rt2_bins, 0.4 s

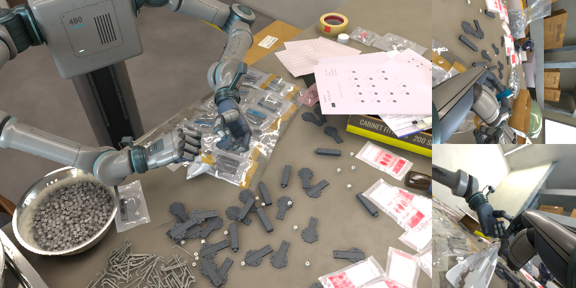R 573 101 876, 25 79 -57, 17 54 82, 0, tips 16 40 104, 20 51 102, 7 32 69, -8 29 64, -17 31 56. L 621 138 924, 58 -80 19, -69 -35 63, 0, tips 17 -35 103, 19 -61 105, 7 -33 70, -8 -29 64, -17 -31 57. Camera 1129 -127 1562, -60 29 -74, 48 88 -5

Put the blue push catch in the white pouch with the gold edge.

0 132 134 126 126 128 109 255 128 128 128 128 128 128 128 128 128 128 128 128 128 128 128 132 133 127 128 128 128 255 128 128 128 128 128 128 128 128 128 128 128 128 128 128 128
